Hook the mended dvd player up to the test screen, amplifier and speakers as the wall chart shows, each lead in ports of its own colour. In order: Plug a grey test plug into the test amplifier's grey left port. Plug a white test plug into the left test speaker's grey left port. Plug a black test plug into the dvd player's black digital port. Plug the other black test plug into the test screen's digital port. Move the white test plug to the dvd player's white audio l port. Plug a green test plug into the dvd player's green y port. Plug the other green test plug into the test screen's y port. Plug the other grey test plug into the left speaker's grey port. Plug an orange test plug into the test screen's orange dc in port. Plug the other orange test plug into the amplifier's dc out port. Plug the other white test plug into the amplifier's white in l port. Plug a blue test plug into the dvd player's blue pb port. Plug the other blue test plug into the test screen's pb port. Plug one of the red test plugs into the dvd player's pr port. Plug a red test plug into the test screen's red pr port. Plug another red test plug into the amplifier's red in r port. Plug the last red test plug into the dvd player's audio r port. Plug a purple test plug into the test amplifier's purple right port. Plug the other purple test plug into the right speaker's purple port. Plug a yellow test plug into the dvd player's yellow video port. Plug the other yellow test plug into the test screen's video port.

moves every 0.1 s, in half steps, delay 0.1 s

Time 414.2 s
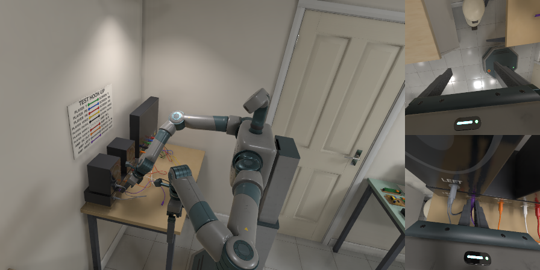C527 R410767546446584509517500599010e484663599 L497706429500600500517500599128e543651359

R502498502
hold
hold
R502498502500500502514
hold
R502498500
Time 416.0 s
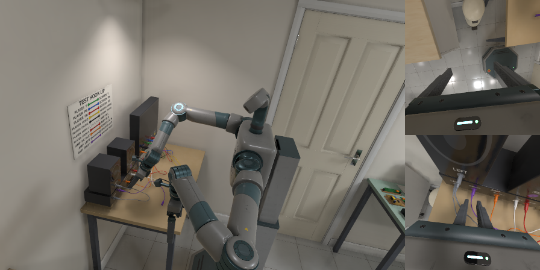C527 R426757546454589498495499600024e487648613 L497706429500600500517500599128e543651359

R607512517503416482500e534496585
R607514517502414488500e536510583
R609514517501414494500e540518584
R609514517498414502500e549528594
R609516517491416507500e556532597
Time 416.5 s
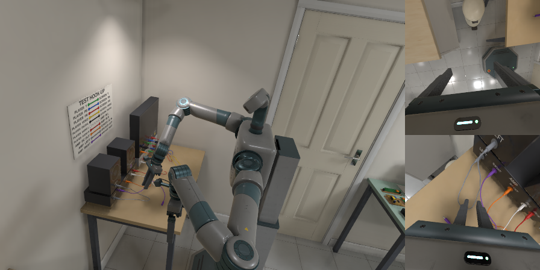C527 R448759549471593478439499579024e495650632 L497706429500600500517500599128e543652359

R607514517486416510500e561538594
R602516518482420509500e557526581
R597516515480424509500e543504558
R583526513481434507500e532508540
R567536510481448505500e527528531
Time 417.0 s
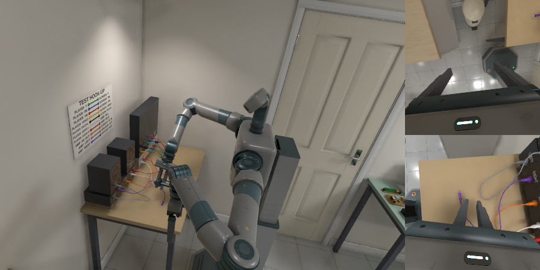C527 R469763553485588455405500532024e505654648 L497706429500600500517500599128e543651359

R543542508485466503500e526550527
R524542504489482502500e523562520
R512530502e516548513
Re509532506
hold
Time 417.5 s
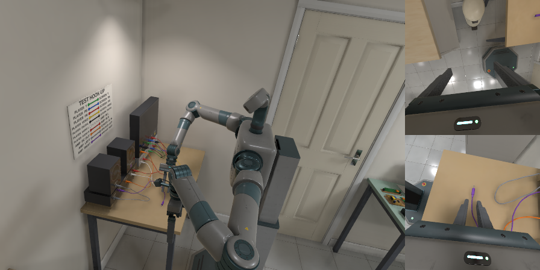C527 R476771554493584446401500513024e510664653 L497706429500600500517500599128e543652359

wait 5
R502500500
hold
hold
hold
R502502486e497518493
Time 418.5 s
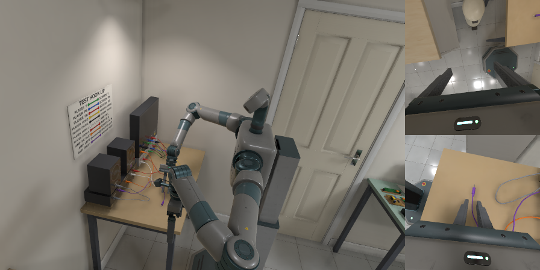C527 R476771554493584445401500513024e510664653 L497706429500600500517500599128e543651359

R499506469e494536487
R496512451500502500500
R494516442
R492526444
R494534452500502502500
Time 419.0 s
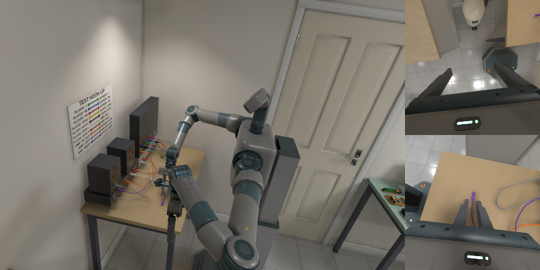C527 R475774546493584446401501514024e507671647 L497706429500600500517500599128e543652359

R498534467
R501530482
R501518492
hold
hold
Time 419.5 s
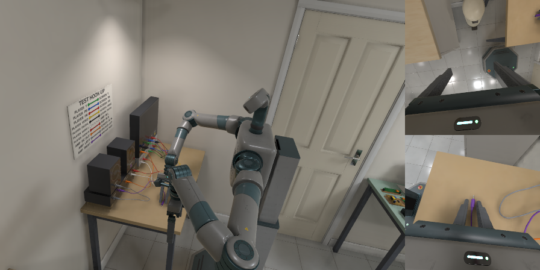C527 R474780540492584446401500515024e505677643 L497706429500600500517500599128e543652359

R502500500
hold
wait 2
R502498502500500500476
hold
hold
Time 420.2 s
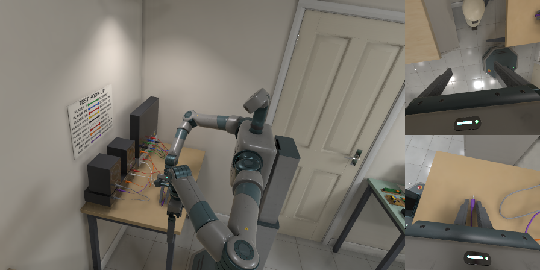C527 R474780540492584446401500515011e505677643 L497706429500600500517500599128e543652359

hold
hold
hold
R502488500
R504474501
R499448504500504500500e500464512
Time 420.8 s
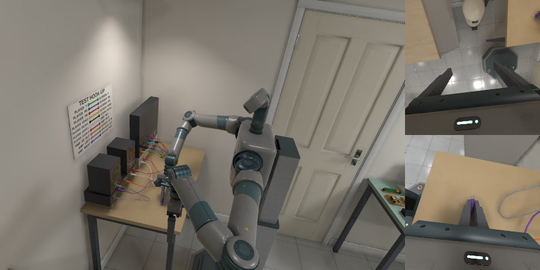C527 R474779540492584446401500515011e505676644 L497706429500600500517500599128e543652359

R496422510500508500500e504450521
R484406522500522500500e518452536
R466408541500542500500e534468549
R451420560500560500500e547490555
R439432571498572500500e550508551
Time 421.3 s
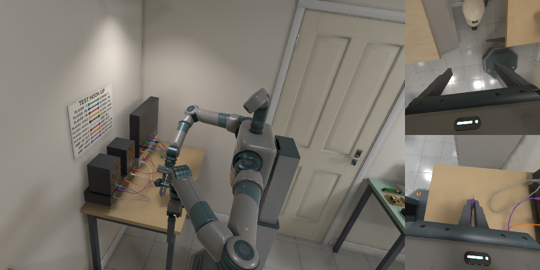C527 R469762546481584449406500535011e510669652 L497706429500600500517500599128e543651359

R434440576498578502500e547520543
R432444577500580502500e537522531
R432444577500580502500e525518519
R432444577500582502500e511508508
R434446578500582502500e498502498
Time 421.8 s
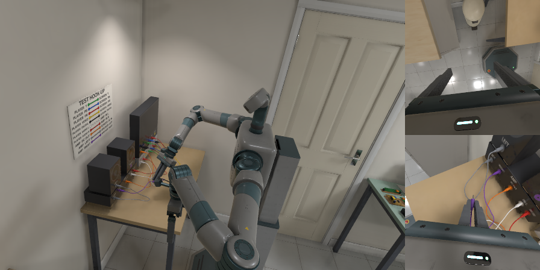C527 R454751561457584467439500580011e517672659 L497706429500600500517500599128e543651359

R434446578500580500500
R434446578500580500500
R432446577502580500500
R428458575502576500500e463494465
R421482569502568500500e459498458
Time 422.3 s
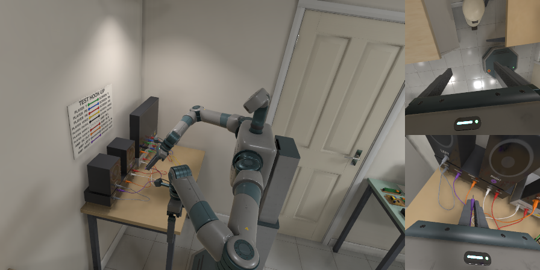C527 R438739578446584498498500600011e513671655 L497706429500600500517500599128e543651359

R421512557502554500500e463508459
R426538540502532502500
R441550524500516502500
R457548515
R472534507
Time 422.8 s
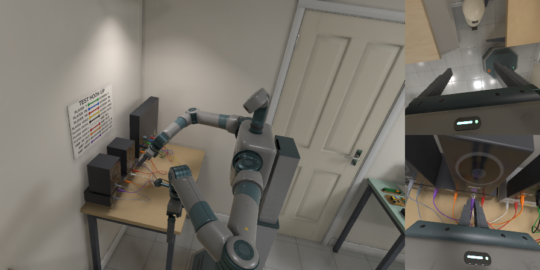C527 R425746585446584510517500598011e508674648 L497706429500600500517500599128e543651359

hold
hold
hold
hold
hold
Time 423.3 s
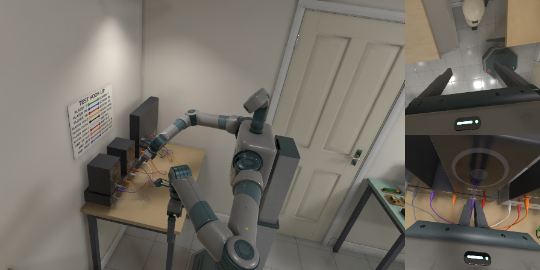C527 R423749585446584509517500599011e508676647 L497706429500600500517500599128e543651359

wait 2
R500498502
R497498504
R493500505
R489498504
R487498504
R487498504
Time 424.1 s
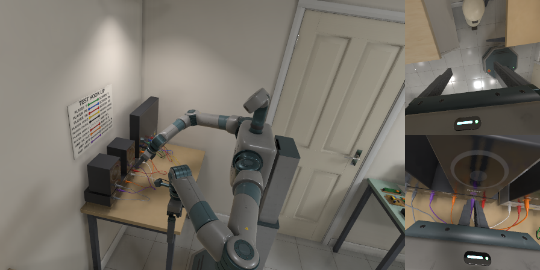C527 R421749586446584509517500599011e507676647 L497706429500600500517500599128e543651359

R489498504
R489498504
R487498504
R485498505
R483498505
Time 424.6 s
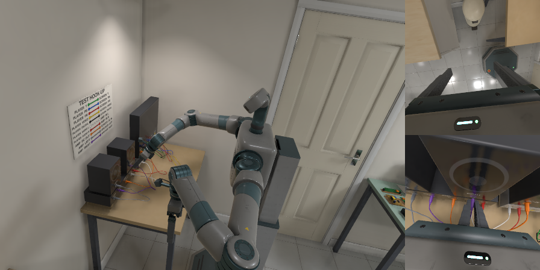C527 R419749586446584509517500599011e506676646 L497706429500600500517500599128e543651359

R483498505
R481498507
R479498506
R479498506
R502500502500500502500
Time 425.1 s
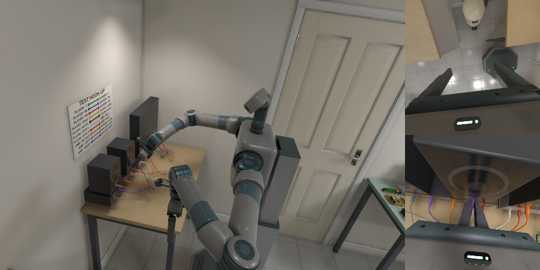C527 R417749586448585509517500599011e505676644 L497706429500600500517500599128e543651359

R502498502
R502498502501500504500
hold
R500498502
hold
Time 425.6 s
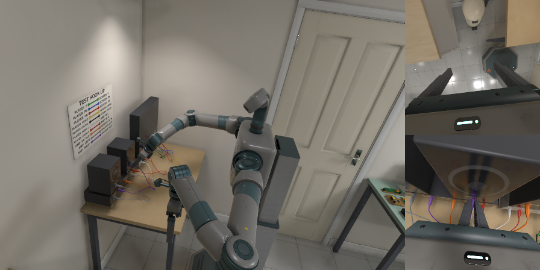C527 R417749586447584509517500599011e506676645 L497706429500600500517500599128e543651359

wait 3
R502498502
hold
hold
R502498502500500502514
hold
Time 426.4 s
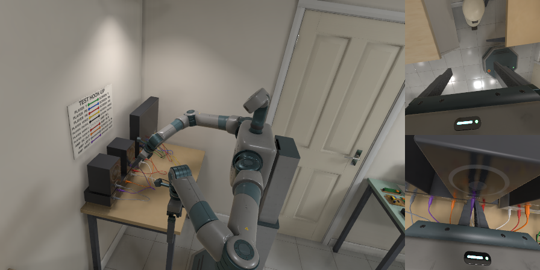C527 R417749586447584509517500599011e506676645 L497706429500600500517500599128e543651359

R500498502
hold
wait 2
R504496501
R512484500
R527468499
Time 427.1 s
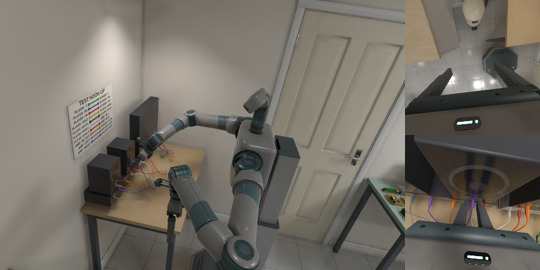C527 R417748586446584509517500599025e506676645 L497706429500600500517500599128e543651359

R549446500500494500500
R572436505500486500500
R594452522500466500500e569462583
R610482542500448500500
R616508559500434500500
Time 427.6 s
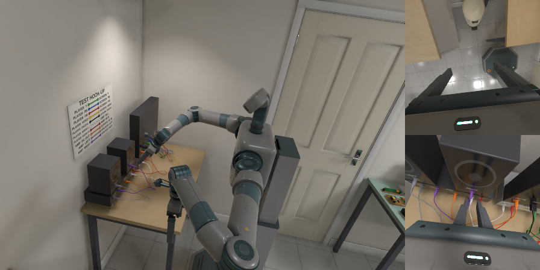C527 R431739589445583501501499600025e516670658 L497706429500600500517500599128e543651359

R618524565498426500500
R616532569498422500500
R610534568498422500500e636466581
R596532564498428500500e611456560
R583528559498434500500e586460541
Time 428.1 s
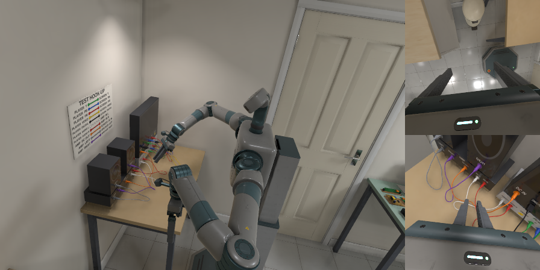C527 R454745603452584473450500587025e544664678 L497706430500600500517500599128e543651359

R574528556498440500500e572474531
R568528554498444500500e559486523
R564528554500444500500e552502517
R563528556500442502500e547518512
R571530557500438500500e547532510
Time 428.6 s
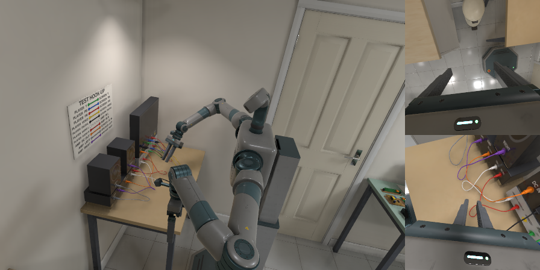C527 R468752615468584456419500559025e558662684 L497706429500600500517500599128e543651359

R579532560498432500500
R588532564498428500500
R594534567498424500500
R598536566498422500500
R595536563500424500500
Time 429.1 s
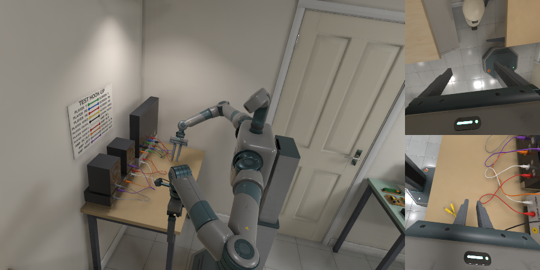C527 R486759629494583445401501512025e565667685 L497706430500600500517500599128e543651359

R582544555500436500500
R565550544500450500500
R542552526500468500500
R522546512
R509530506
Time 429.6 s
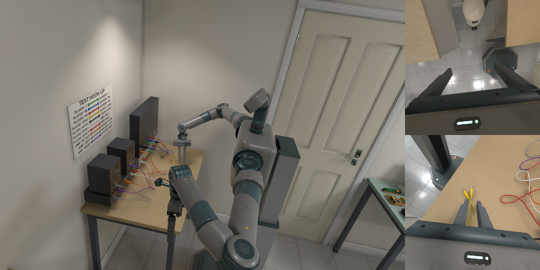C527 R498769637512583445402500479025e563672684 L497706430500600500517500599128e543651359

R504516503
R502504500
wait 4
R500498498
hold
hold
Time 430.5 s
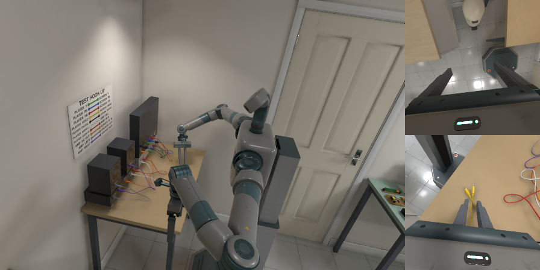C527 R498771638512583446402500478025e563673683 L497706430500600500517500599128e543651359

R498494498500490500500
R497492495500478500500
R493488495500460500500e444500484
R489488494500446500500
R487490492500432500500
R485496491502424500500
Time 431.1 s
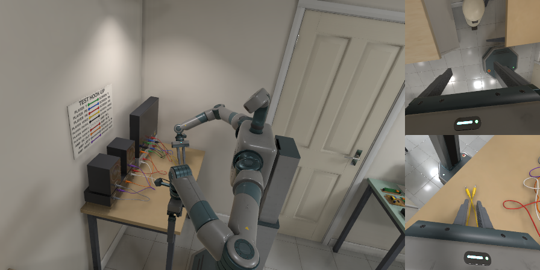C527 R496770637525583450410500456025e552673680 L497706430500600500517500599128e543652359

R488502490502428500500
R489506492502436500500
R493508495500452500500
R496506497500464500500
R498504498
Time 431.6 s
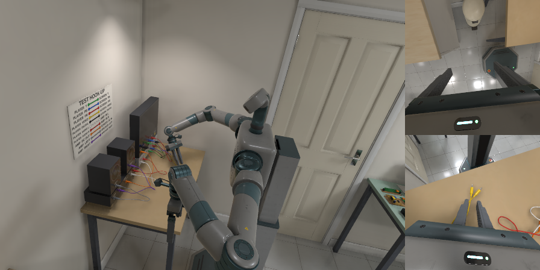C527 R494771635544583466439500421025e538676673 L497706429500600500517500599128e543652359

R500502498500490500500
R502500500
hold
hold
R514500492500502500491
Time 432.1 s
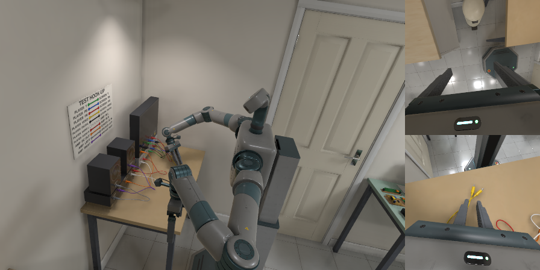C527 R493771635546583469445500417025e536676672 L497706429500600500517500599128e543652359

R527504484500504500500
R543508475500506500500
R555510467500508500500
R559512464500510500500e535496518
R559514464500510500500
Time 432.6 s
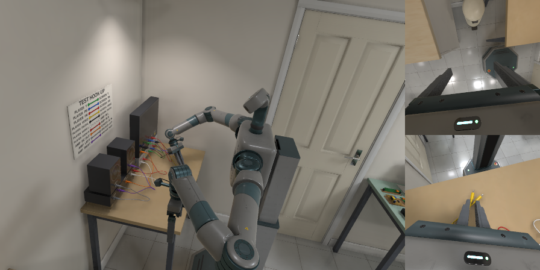C527 R502773630545583467441500419016e542676675 L497706429500600500517500599128e543652359

R550522468500508500500
R541530473500506500500
R528534480
R518530489
R509520495
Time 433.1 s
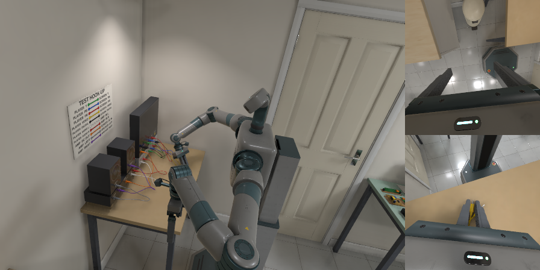C527 R509779625544583466438501422016e546678676 L497706429500600500517500599128e543652359

hold
hold
hold
hold
R502498500500502500484
hold
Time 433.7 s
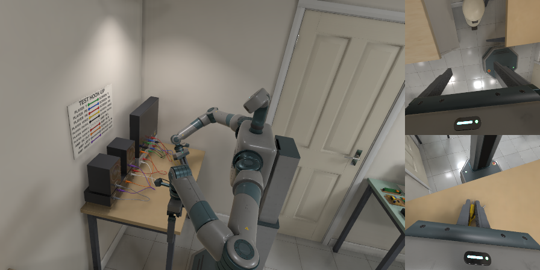C527 R510780625544583466438501422011e546679676 L497706429500600500517500599128e543652359

hold
hold
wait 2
R508492499
R518482499
R526484501
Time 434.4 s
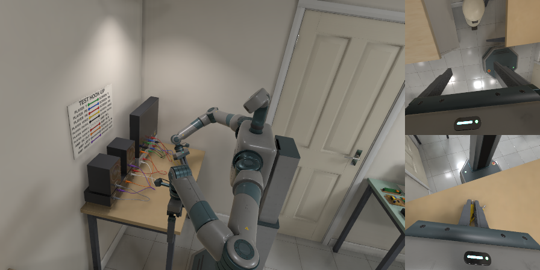C527 R510780624544583465437501422011e547678677 L497706429500600500517500599128e543652359

R530500503
R526510503
R516512501
hold
hold
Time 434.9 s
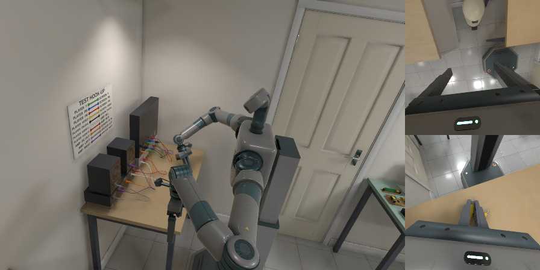C527 R515780625544583465437501422011e550678678 L497706429500600500517500599128e543652359

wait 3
R502498500
hold
hold
R502498500500500500514
hold
hold
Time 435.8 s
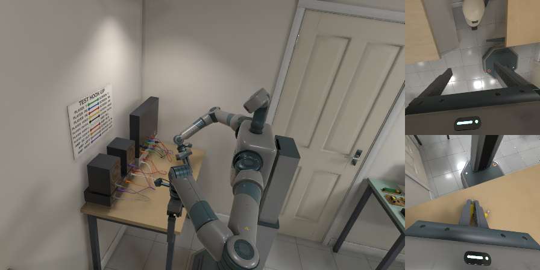C527 R515780625544583465437501422024e550678678 L497706429500600500517500599128e543652359

hold
hold
hold
R497498504
R490498508
R483498515
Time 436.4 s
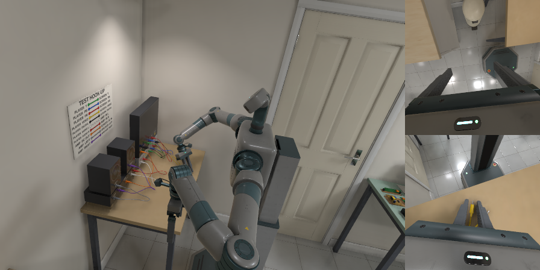C527 R514780625544583465437501422025e550678678 L497706429500600500517500599128e543652359

R478498519
R483498515
hold
hold
hold
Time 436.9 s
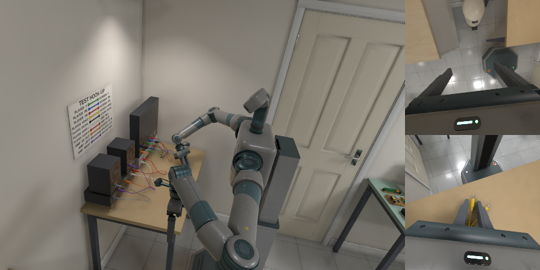C527 R511780628544583465437501422025e549678677 L497706429500600500517500599128e543652359

hold
hold
R500500500500500500475
hold
hold
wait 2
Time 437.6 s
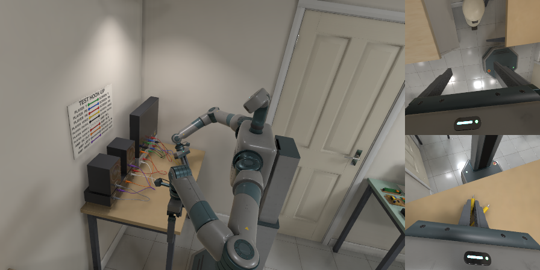C527 R511780628544583465437501422011e548678677 L497706429500600500517500599128e543652359

hold
R502488500
R502472500
R500444502500504502500
R495416503500514500500
R488412508500534500500e541456523
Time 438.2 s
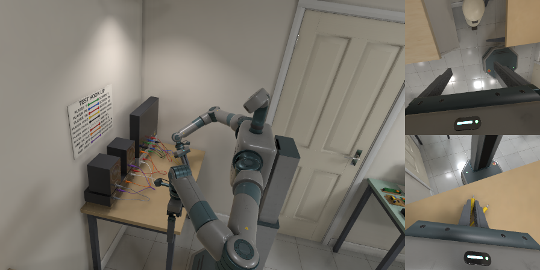C527 R510775628543583465436501423011e551675679 L497706430500600500517500599128e543652359

R478428512498558500500e554460526
R471452517498578500500e567468526
R466470522498588500500
R462476522500590500500
R462480522500592500500
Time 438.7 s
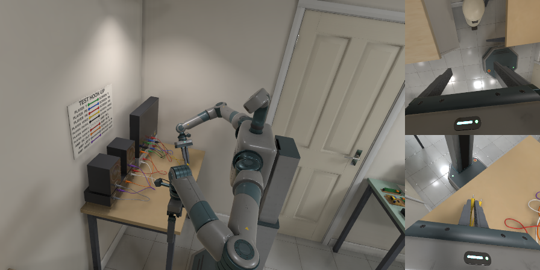C527 R505763631523583449408501460011e565668685 L497706430500600500517500599128e543652359

R462480522500592502500
R462480522500592502500
R462480522500590502500
R462480522500590502500
R462480522500590502500
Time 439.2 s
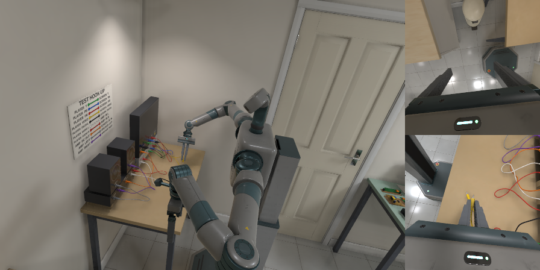C527 R496759636487584447403501525011e581664688 L497706430500600500517500599128e543652359

R464482520500586502500
R466482518498582502500
R471484515498574502500
R473484514498568500500
R473484514500564500500
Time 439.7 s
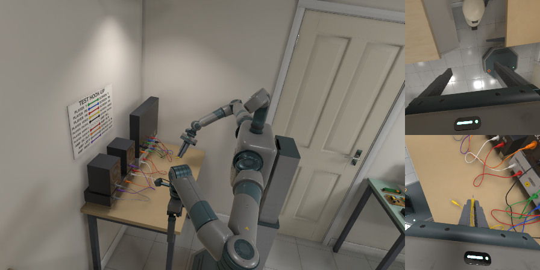C527 R489756640459583463434500575011e589661688 L497706430500600500517500599128e543652359

R473484514500564500500
R473486514500564502500
R471486515500568502500
R469484517500574502500e472526497
R460492519500576502500e454542494
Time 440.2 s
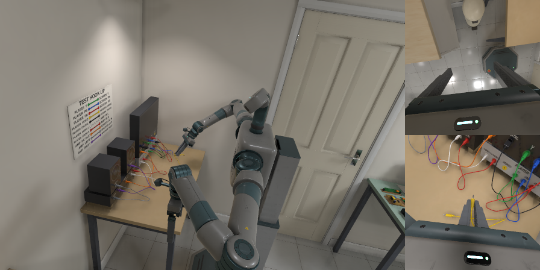C527 R483754643447584485474501597011e587663688 L497706430500600500517500599128e543652359

R441520522500572502500
R418548526500558502500
R392566528502538502500
R372564526
R359546526e384546466
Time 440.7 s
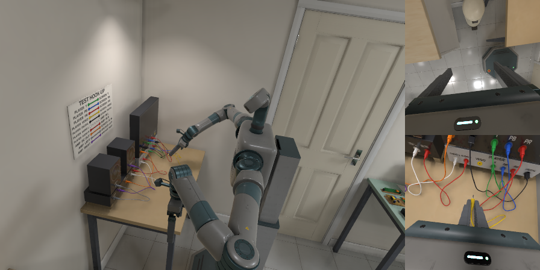C527 R467761647445583508515501599011e569676684 L497706429500600500517500599128e543651359

R357528526500502500500
R368514524
R389512521
R416510516
R445510513
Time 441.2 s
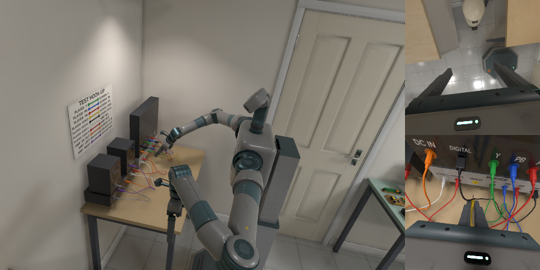C527 R440767652446584509517501599011e549682677 L497706429500600500517500599128e543651359

R470504507
hold
hold
hold
hold
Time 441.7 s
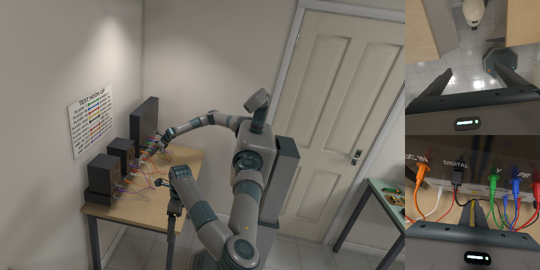C527 R434768653445583509517501599011e546683675 L497706429500600500517500599128e543651359

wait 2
R500498500
R498500502
R493500503
R489500504
R487498504
R487498502
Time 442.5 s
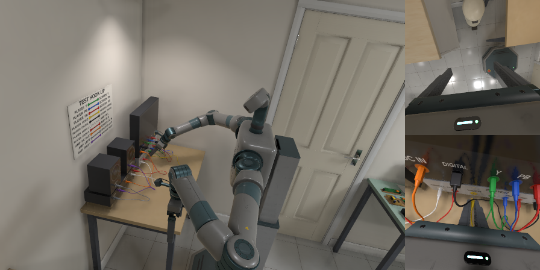C527 R433769653446583509517501599011e545683674 L497706429500600500517500599128e543651359

R487498502
R487498502
R486498502
R485498503
R485498503
